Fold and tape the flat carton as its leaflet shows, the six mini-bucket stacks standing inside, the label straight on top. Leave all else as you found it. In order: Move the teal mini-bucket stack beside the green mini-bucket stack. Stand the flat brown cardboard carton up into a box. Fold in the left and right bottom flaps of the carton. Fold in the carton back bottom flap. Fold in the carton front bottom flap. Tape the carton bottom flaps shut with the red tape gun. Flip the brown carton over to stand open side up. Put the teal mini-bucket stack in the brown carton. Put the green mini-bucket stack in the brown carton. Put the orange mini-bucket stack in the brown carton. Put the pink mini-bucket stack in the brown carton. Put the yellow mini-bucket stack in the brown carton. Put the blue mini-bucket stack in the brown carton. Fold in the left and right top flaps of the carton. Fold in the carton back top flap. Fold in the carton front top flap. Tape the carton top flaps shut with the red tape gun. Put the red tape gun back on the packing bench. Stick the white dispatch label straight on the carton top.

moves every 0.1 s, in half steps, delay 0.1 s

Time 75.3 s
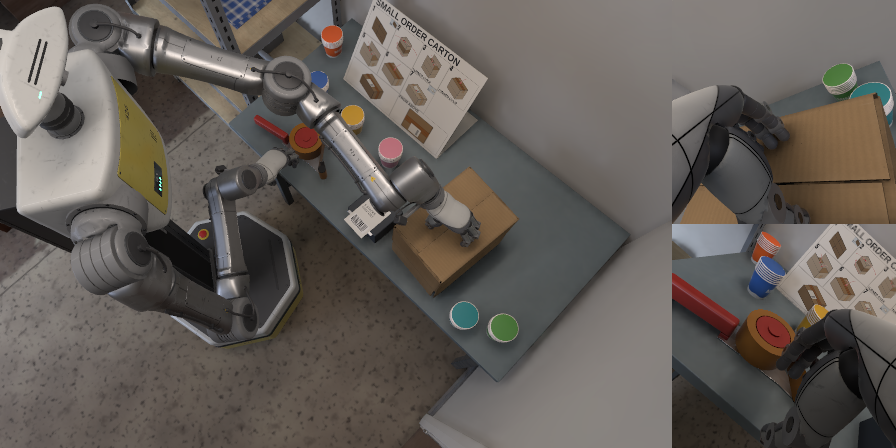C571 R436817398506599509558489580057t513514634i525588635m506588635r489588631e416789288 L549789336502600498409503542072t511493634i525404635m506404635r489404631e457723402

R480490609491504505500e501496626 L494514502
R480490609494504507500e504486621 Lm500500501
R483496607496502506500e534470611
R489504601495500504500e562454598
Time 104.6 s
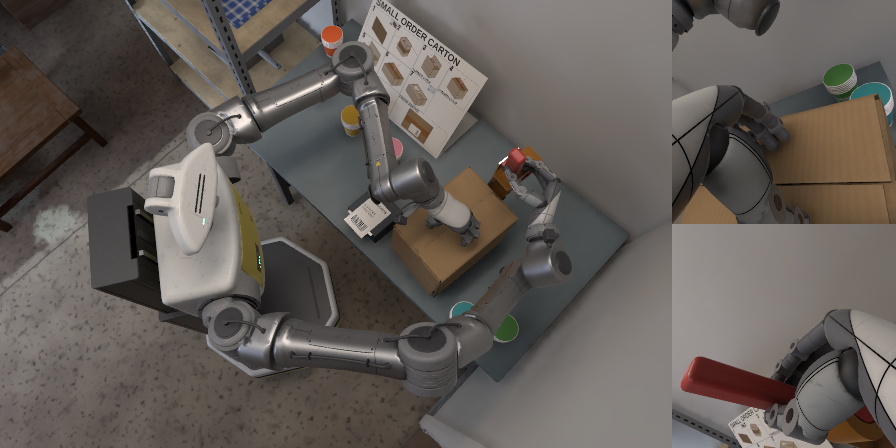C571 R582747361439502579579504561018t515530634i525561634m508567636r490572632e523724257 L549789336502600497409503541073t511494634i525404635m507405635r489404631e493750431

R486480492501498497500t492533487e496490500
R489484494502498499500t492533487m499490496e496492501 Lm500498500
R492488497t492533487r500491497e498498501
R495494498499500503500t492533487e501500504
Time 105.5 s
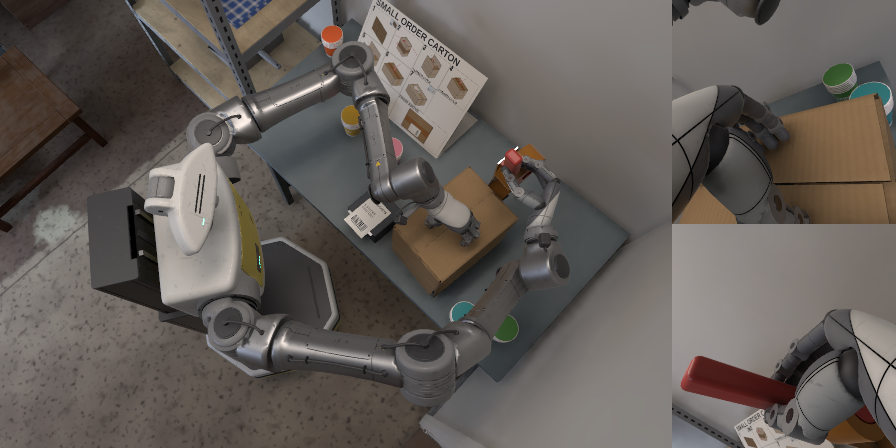C571 R580743359439502579579498561018t515530634i525561635m508567635r490572631e522721254 L549789336502600498409503541073t511494634i525404635m507404635r489404631e493750431

R490490497504500494500t492533487i498489496 Lm499499501
R488486496509498490500t492533487
R484488493512498487500t492533487r499492497
R480490488511500485500t492533487i498488495
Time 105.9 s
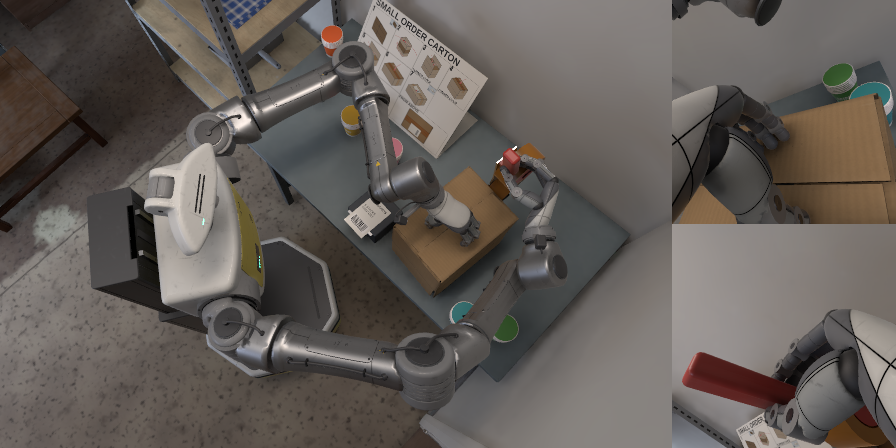C571 R579742359439502579579490561017t515531634i525562635m507566635r490571631e522723253 L549789336502600498409503541073t511494634i525404635m506404635r489404631e493750431

R476490483511500485500t492532487
R473492480511500485500t492532487
R471496479511500485500t492532487r500494498
R469498480512498487500t492532487 Lm500499501
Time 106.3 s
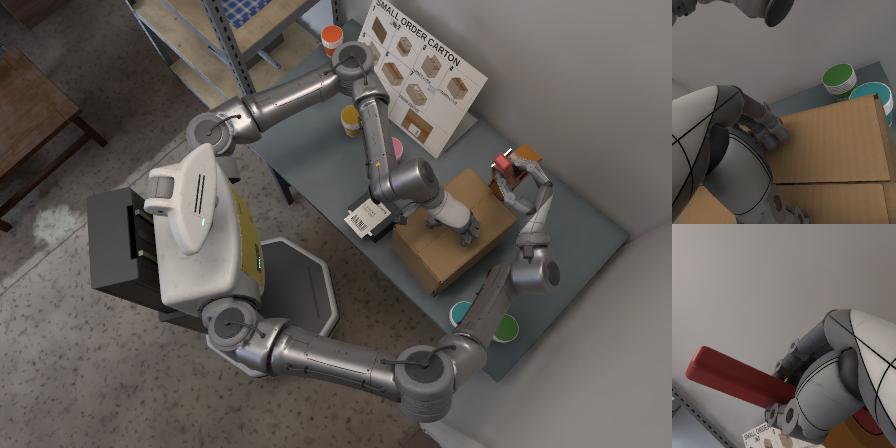C571 R575740356440502580577475559017t515531634i525562635m507566635r489569630e521725247 L549789336502600498409503542073t511494634i525404635m506404635r489404631e493750431

R471502479508498488500t492532487
R471504479505500492500t492532487m499490496
R471504479t492532487e491500478
R471502479t492532487e490494478
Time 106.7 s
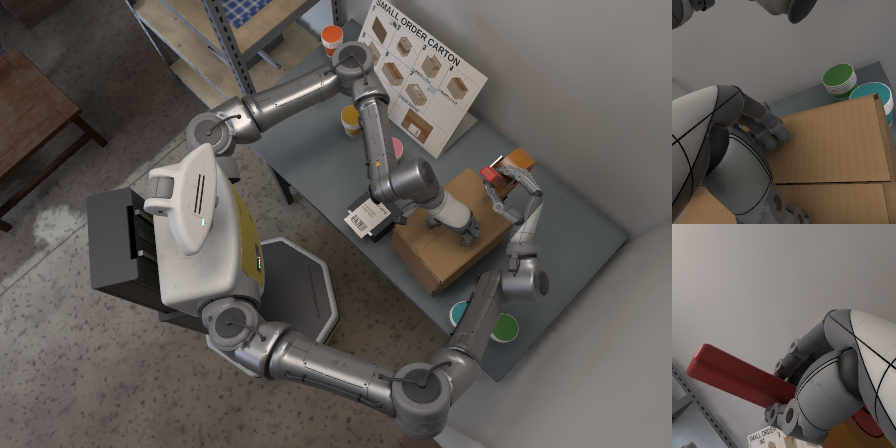C571 R569741351440502580574465557017t515531633i525563635m507566635r489569630e519727239 L549789336502600498409503541073t511494634i525404635m506404636r489404631e493750431

R474498482t492532488 Lm500499500
R480500486499498503500t492532488 Lt500501500
R482500492t492532488 L494504502t500503500i500498500m500497500r500498500
R484500493t492532488 L490488497
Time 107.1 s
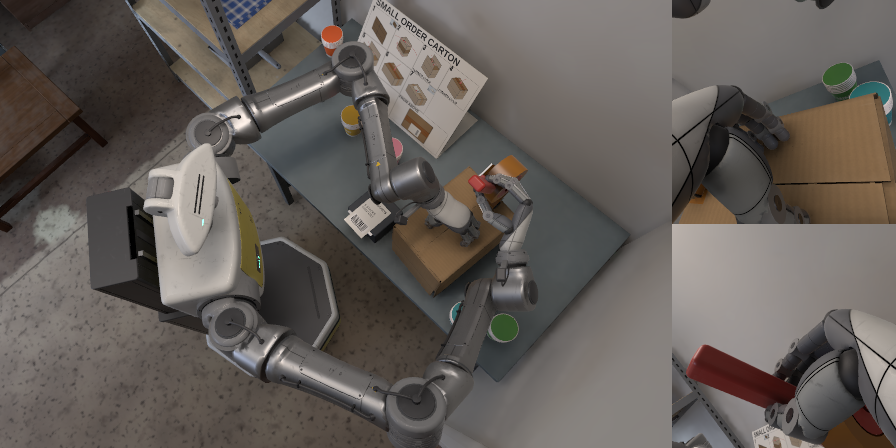C571 R563741347440501580574465557017t515531633i525563635m507566635r489569630e517726234 L549789336501600498409502541073t511493634i525404635m506404636r489404631e493750431

R484500491t492532488 L478474504t499504500m500497500
R479498491t491532487r500495499 L462464519t500501500m500499499
R483498494t491532487 L449470539m500501499
Rt491532487 L443482552
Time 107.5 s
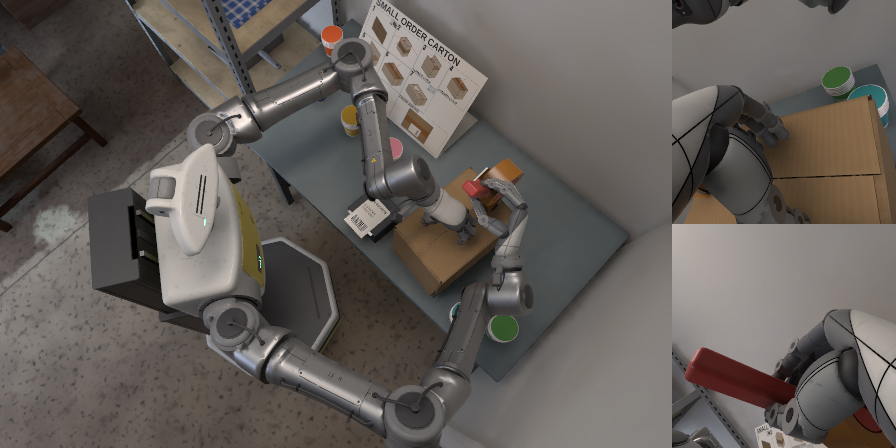C571 R561741345439501580574465557017t515531634i525562635m507566635r489570630e515725231 L545785337502600497409503541079t511496634i525402635m506401636r489402631e491747434

Rt491532488r500494498 L449492552m500501500
Rt491532488 L461496543
R493500498t491532488 L469496536
R482502492500500500500t491532488 L471496535
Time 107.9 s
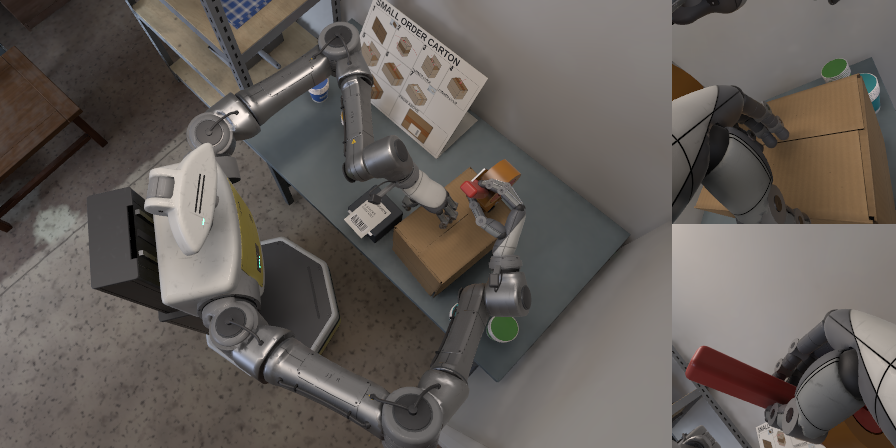C571 R560741345439501580574465557017t515531634i525563635m507566635r489569631e515725230 L535782347503600497409504541078t511496634i525402635m506402635r489402631e484746444

R469502482503500497500t491532487 L467494547
R460504475504500494500t491532487 L462492562e450490558
R456504470504500494500t491532487 L480492570e446488555
R455504468504500494500t491532487e480500469 L513492568e456492543
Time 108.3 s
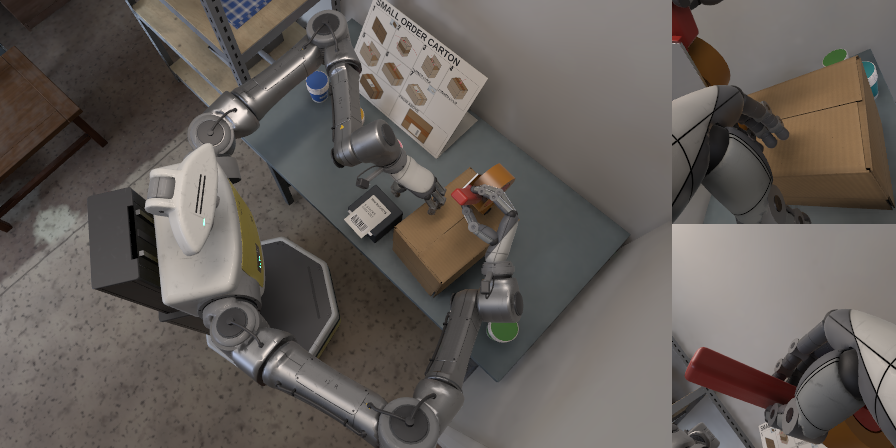C571 R555742341440501580573462556017t515531634i525562635m507566635r489570631e512726225 L528781357503600497409504541078t511496634i525402635m506402635r489402631e476745454

R455506468504498494500t491532488 L546494564e470494527
R458508469504498494500t491532488 L564494561
R457508467504500494500t491532487 L563494551
R455506468504500494500t491532487 L547494540
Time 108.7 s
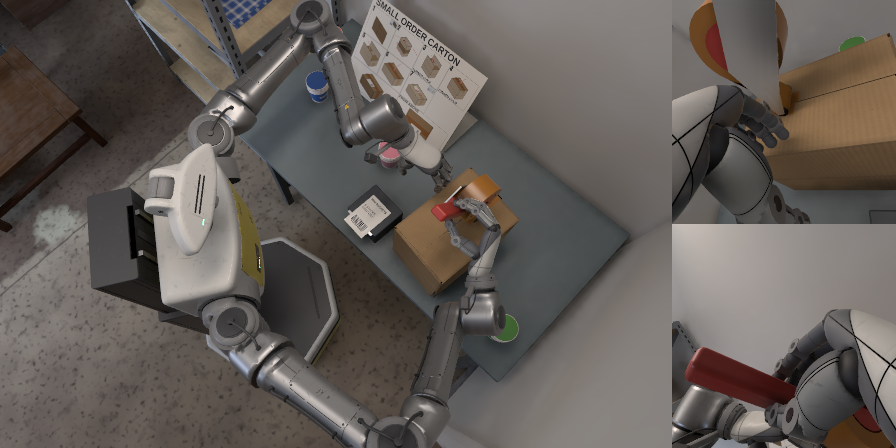C571 R545744334440501580572456555017t515531634i525562635m507566635r489570631e507727217 L536780371502600497409503541078t511496634i525402635m506402635r489402631e469743461

R454506469504498494500t491532487 L526494524
R454508469504498494500t491532487 L509496512
R455508468504498494500t491532487m500489495e481502477
R455508468504498494500t491532487e478500476
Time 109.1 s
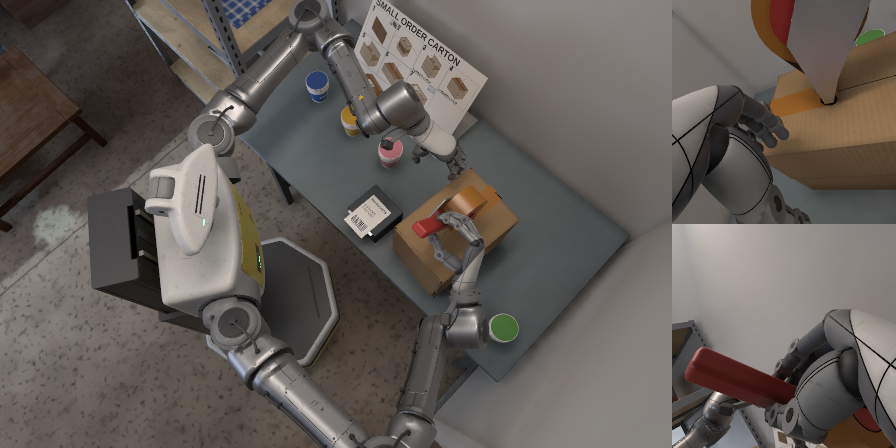C571 R536745327440501580569451553017t515531634i525562635m507566635r489570631e501728209 L543779377502600497409503541078t511496634i525402635m506402635r489402631e468743461

R456508470504498494500t491532487e478502476
R456508470505500496500t491532487m499490496
R456508470504500494500t491532487
R456508470504498494500t491532487
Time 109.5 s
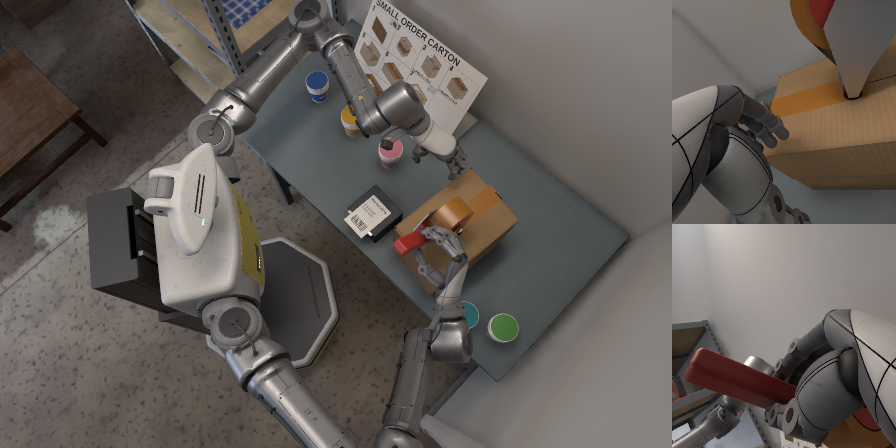C571 R527747320440501580567445550017t515531634i525562635m508566635r489570631e495728203 L543779377502600497409503541078t511496634i525402635m506402635r489402631e468743461

R462508474503498497500t491532487r499494498
R469506480503498497500t491532487
R475504486501498497500t491532487 L506500489
R477504490501498497500t491532487 L520502473
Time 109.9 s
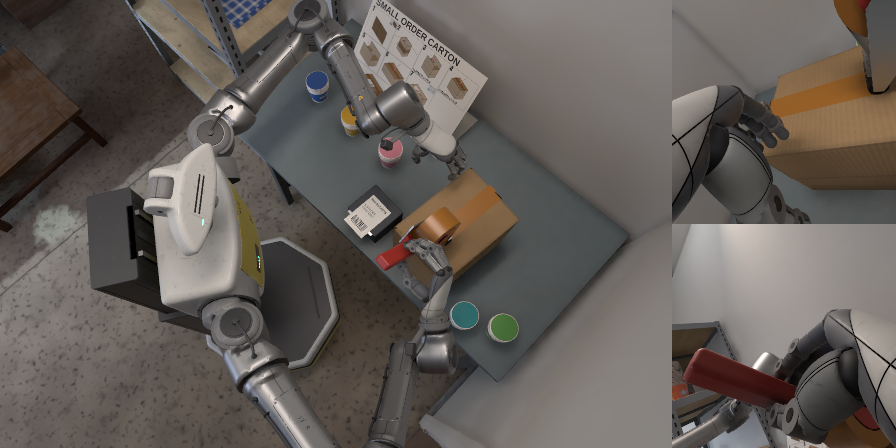C571 R520749314440501580564441549017t515531634i525562635m508566635r489570631e489730198 L543779377502600497409503541078t511496634i525402635m506402635r489402631e468743461

R475506486502500495500t491532487 L535504452
R471508479506500493500t491532487 L549504432
R465510475506500493500t491532487m499489495 L557506420
R462510474505498492500t491532487 L558504418
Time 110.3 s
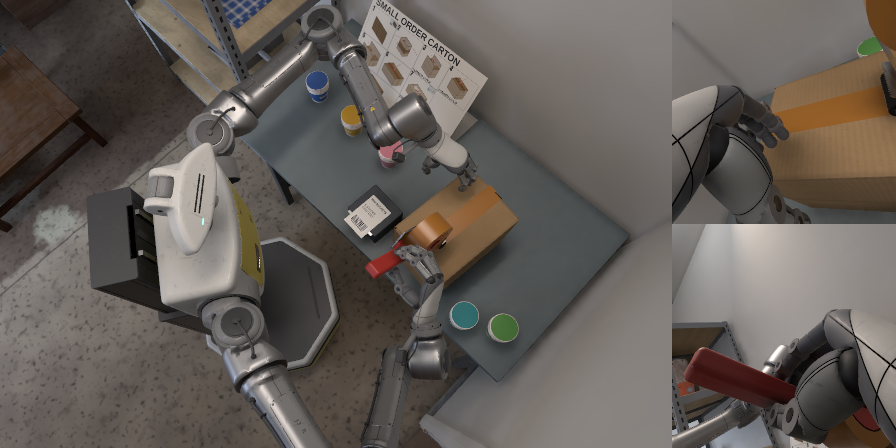C571 R515751311440501580562437547017t515531634i525562635m508566635r489570631e486731196 L550780367501600497409502541078t511496634i525402635m506402635r489402631e477745453

R462510474505498492500t491532487 L553514426
R461510476507500491500t491532487e486500492 L545528438499500496500
R467508481506500493500t491532487 L527540459
R473504487504498494500t491532487 L511546485
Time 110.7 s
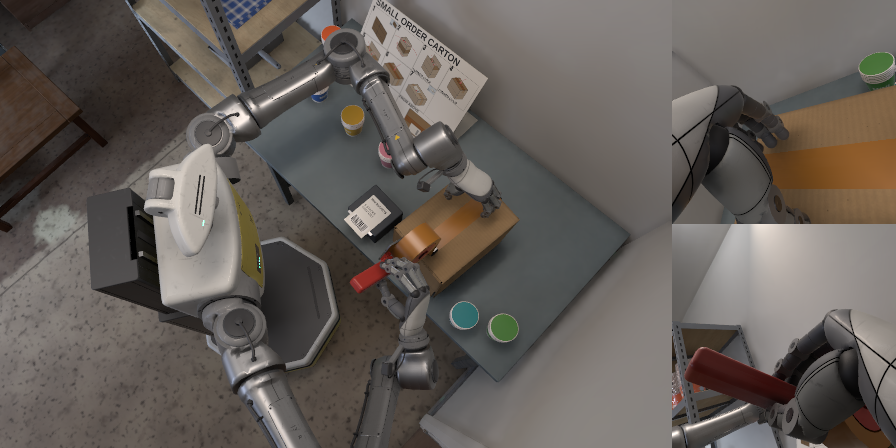C571 R507753305441501580557430543017t515531634i525562635m508566635r489570631e481731192 L563784351501600497409502541078t511496634i525402635m506402635r489402631e489747437

R482502492t491532487 L500536500e501522497
Rt491532487 L497516503
Rt491532487
Rt491532487 Lt500499500
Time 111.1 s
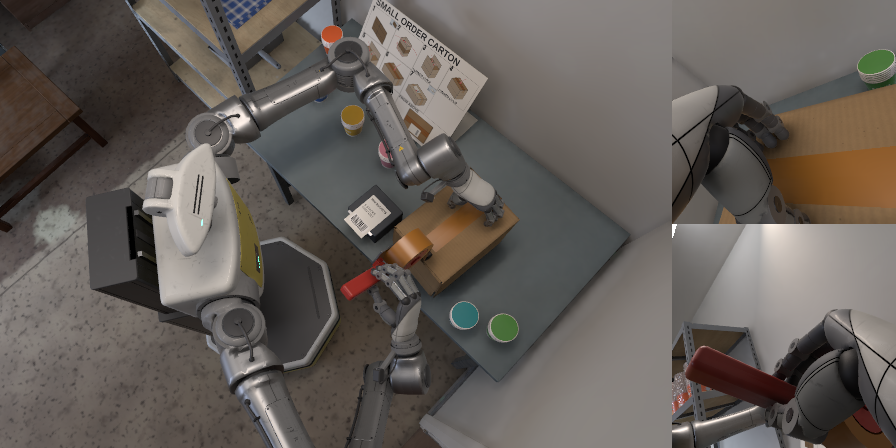C571 R503754302440501580555428542017t515531634i525562635m508566635r489570630e480731191 L564789349502600497409503541078t511496634i525402635m506402635r489402631e491750435

Rt491532487
Rt491532487
Rt491532487 Lt500498501
R500498504t491532487r500495499
Rt491532487 Lt500498501
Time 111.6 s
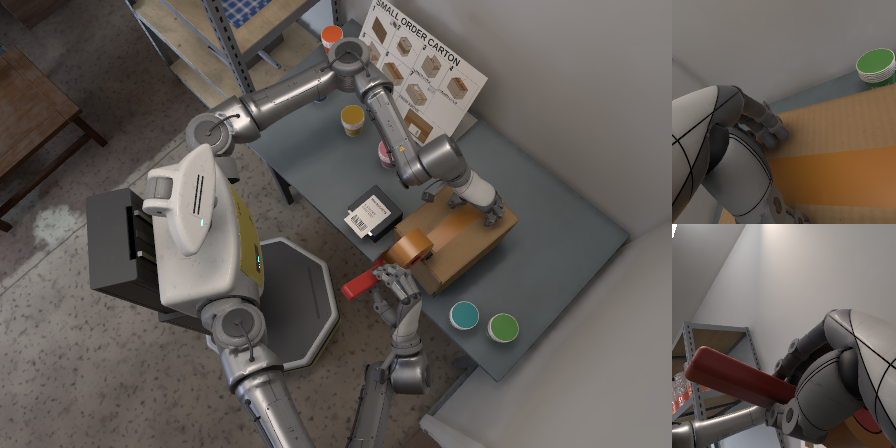C571 R503754302440501580555428542017t515531634i525562635m508566635r489570630e480731191 L564789349501600498409502541078t511497633i525402635m506402635r489402631e491750434

Rt491532487 Lt500498501
Rt491532487
Rt491532487m498489495r500494498
R496500501t491532487 Lt500497500
R490506495502502495500t491532487
R480514488504504488500t491532487
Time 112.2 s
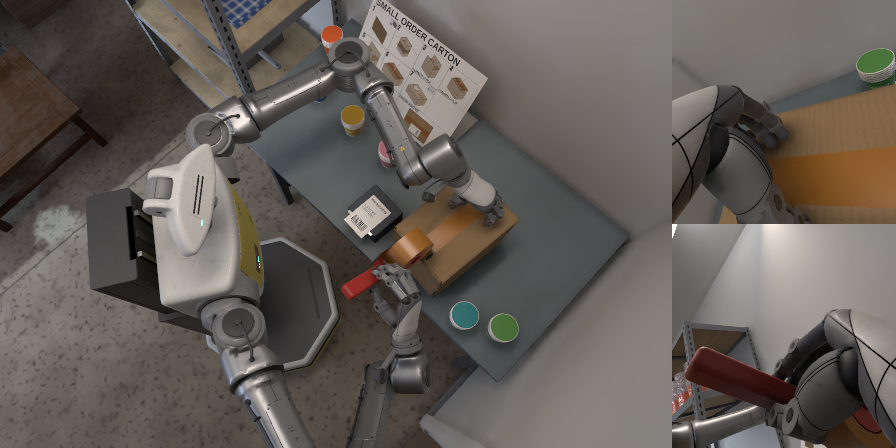C571 R503755302440501580554427542017t515531634i525562635m507566635r489570631e480731191 L564789349501600498409502541078t511496634i525402635m506402635r489402631e491750434

R474528482510504481500t491532487
R471538479515502479500t491532487
R473544480517500478500t491532487 L497516503
R475546484517498476500t491532487
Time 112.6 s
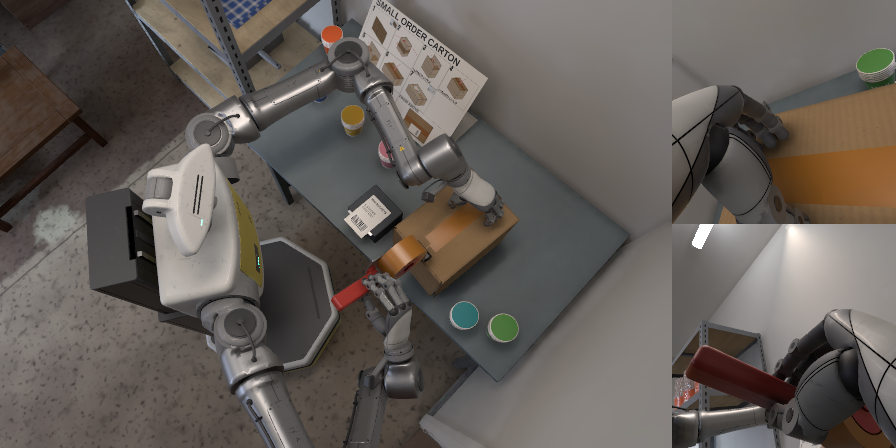C571 R498761298443502582545417533017t515531634i525562635m507566635r489570631e479735190 L564789349501600498409502541078t511496634i525402635m506402635r489402631e491750434

R478548487517498476500t491532487
R478550487517498476500t491532487
R480552488517498476500t491532487r500495499
R484548491517498478500t491532487
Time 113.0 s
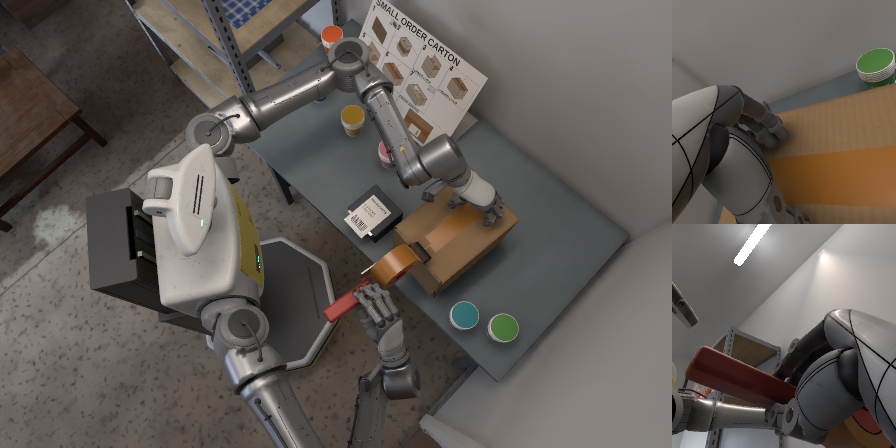C571 R493772294443501582528407521017t515531634i525562635m507566635r489570631e484742192 L564789349501600498409502541078t511496634i525402635m506402635r489402631e491750434

R489538494512500482500t491532487e524532517
R490530497509500486500t491532487r500494498e520520514
R491526499508498488500t491532487
R492530497508498488500t491532487 Lt500497501
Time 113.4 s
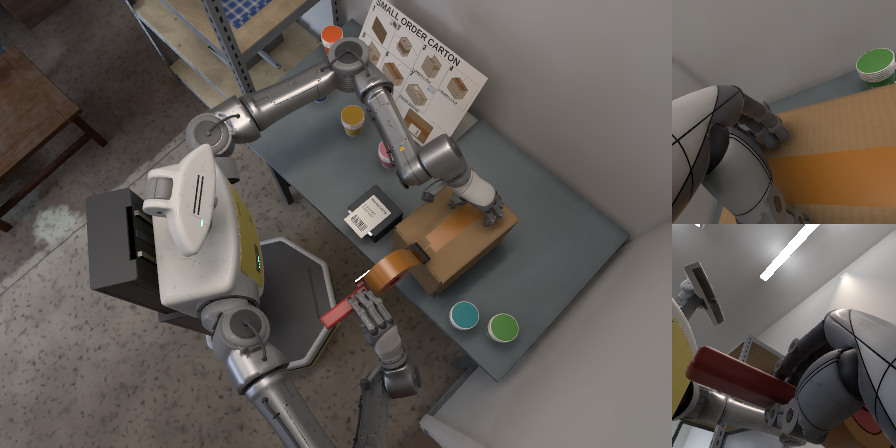C571 R491780293443500582516402512017t515531634i525562635m507566635r489569631e488749194 L564789349501600498409502541077t511496634i525402635m506402635r489402631e491750435

R490542495511500485500t491532487
R487552494514500480500t491532487
R488554496515498479500t491533487
R490554497514498482500t491533487
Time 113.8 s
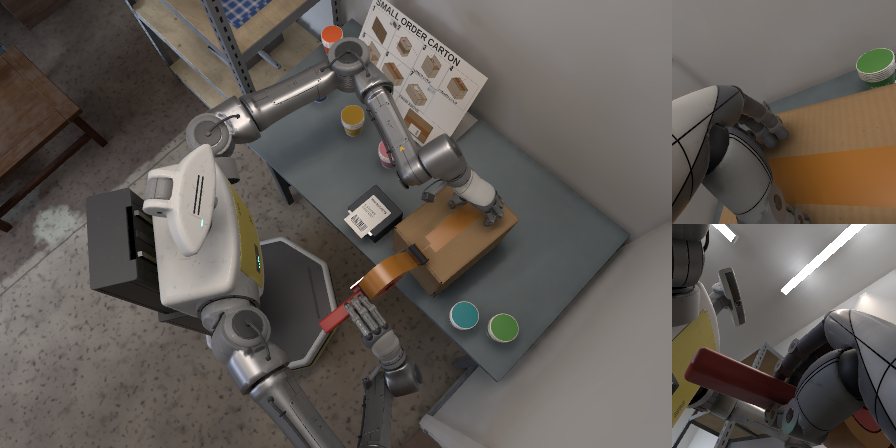C571 R489790291443500582503400502017t515531634i525562635m507566635r489570631e491756197 L564789349501600498409502541077t511496634i525402635m506402635r489402631e491750434

R496554500512500482500t491533487
R499550503511500483500t491533487i498488495e520540524
R500546504508500486500t491533487e520534524
R500544504506500489500t491533487
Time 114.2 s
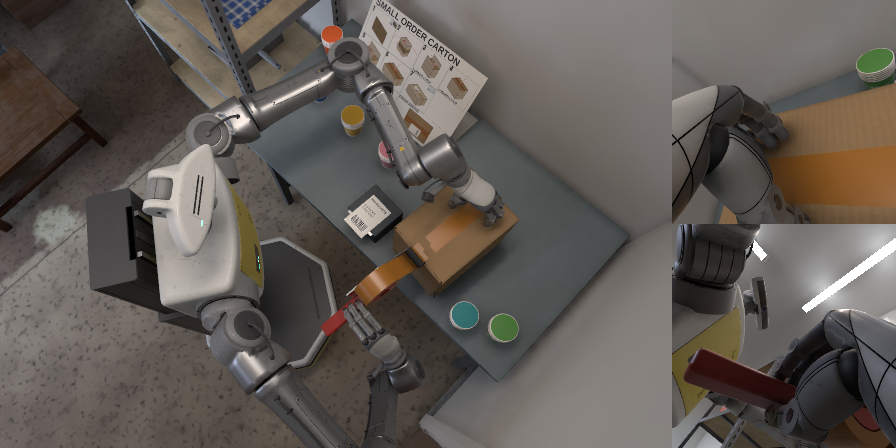C571 R488801291443499582489401491017t515531634i525562635m507566635r489570631e494766201 L564789349501600498409502542077t511496634i525402635m506402635r489402631e491750434

R501540502504500494500t491533487i499489496
R501536502501498497500t491533487r500494498 Lt500497500
R501534504499500498500t491533487m499488495
R504532505501500497500t491532487
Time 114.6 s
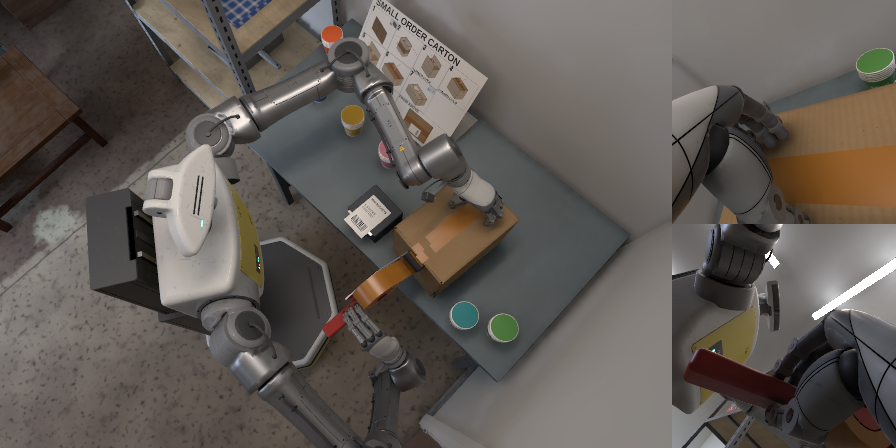C571 R487810290442498582484402487017t515531634i526562635m507566635r489570631e496773204 L564789349501600498409502542077t511495634i525402635m506402635r489402631e491750434

R504532505501500497500t491532487
R502530506501500497500t491532487 Lt500498500
R502524506t491532487
R501510502499500498500t491532487
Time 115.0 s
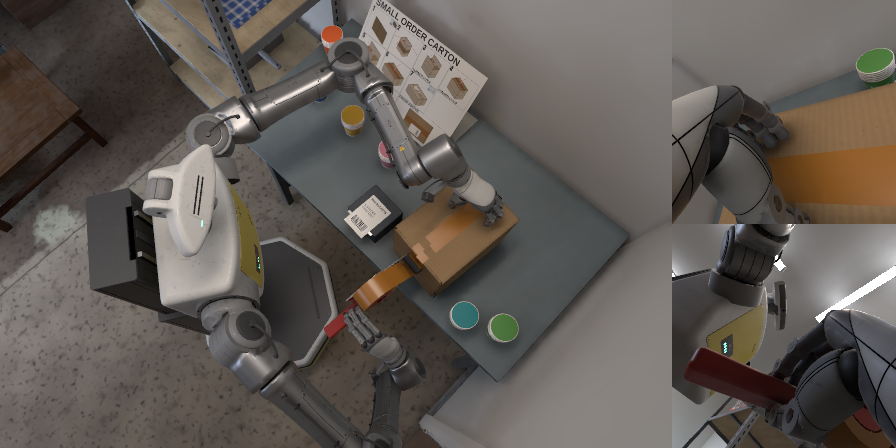C571 R488817291442498582481403485017t515531634i526562635m507566635r489570631e497779207 L564789349501600498409502541077t511495634i525402635m506402635r489402631e491750434

R499474496502500495500t491532487
R495440491502500495500t491532487e497454480
R493422494498500501500t491532487i497488495r500496499e492442473
R495416498493500509500t491532487i497486494r500498500e490438474 L497516503
